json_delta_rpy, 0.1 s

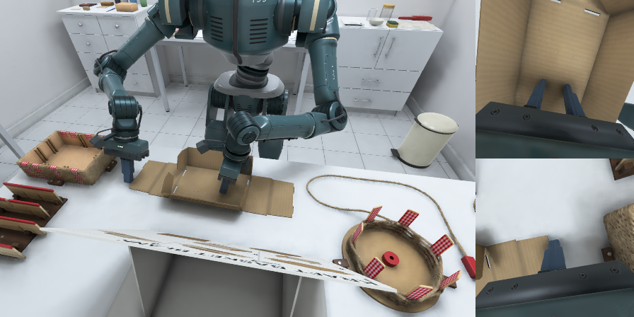R 505 -244 19, 37 -3 -93, 0 -100 4, 0. L 459 41 16, 1 -24 -97, -100 -5 0, 35. Base. Camera 883 182 527, -71 -17 -68, -23 97 0

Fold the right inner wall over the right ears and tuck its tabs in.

{"right": {"position": {"x": 0.4, "y": 2.2, "z": 7.1}}}
